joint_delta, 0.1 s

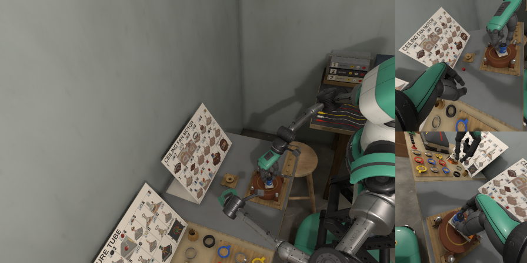R joints 48 36 -68 114 47 -58 30, 390 42 122, -14 16 -98, 72 70 1, 11, tips 15 30 123, 15 66 125, 7 45 63, -10 42 56, -22 42 51. L joints 72 72 -79 101 107 -51 -27, 471 249 178, -14 -12 -98, -67 74 0, 0, tips 15 -37 124, 16 -57 125, 6 -44 74, -10 -40 66, -21 -39 60. Torso joints 301. Base. Camera 238 836 1235, 37 -62 -70, -91 -39 -13

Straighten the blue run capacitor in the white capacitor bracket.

R502499501502501495502489t501506499i501493498m500500500r500500500l500500501 L500500500501500500500501t500500500i499500500m500500500r500500500l500500500 B500500500
